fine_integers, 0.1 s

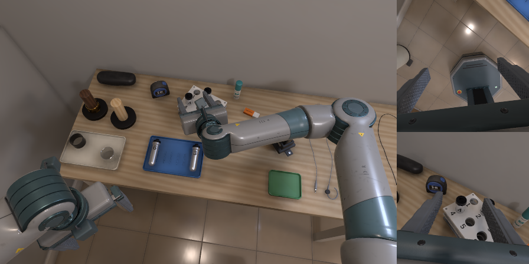R 724 -333 163, 81 -30 -50, -34 -94 0, 76. L 517 72 258, 0 0 -100, 0 -100 0, 128. Camera 321 -57 897, 36 -27 -89, -59 -81 0
72428,-33252,16281,25403,-4447,14670,7579,51680,7216,25765,-31398,-1,34,12800

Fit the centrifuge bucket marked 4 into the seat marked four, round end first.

71313,-32794,19257,25418,-4471,14622,7579,51722,7229,25753,-31406,1,16,12800
